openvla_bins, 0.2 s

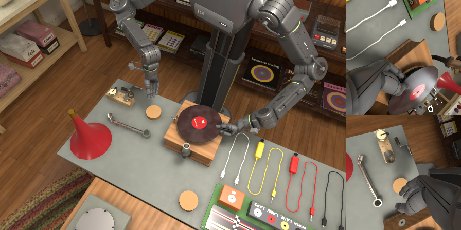R -110 -89 1007, -1 98 18, -4 -18 98, 19, tips 12 23 105, 18 55 106, 3 55 105, -10 55 102, -23 57 92. L 197 54 954, -97 -19 16, 1 -69 -72, 0, tips 13 -35 103, 17 -44 105, 3 -42 104, -11 -40 101, -22 -41 91. Base. Camera 989, 3 -52 -85

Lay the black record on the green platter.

128 128 128 128 128 128 60 128 128 128 128 128 128 128 128 128 128 128 128 128 128 128 128 128 128 128 128 128 0 128 128 128 128 128 128 128 128 128 128 128 128 128 128 128 128 128 128
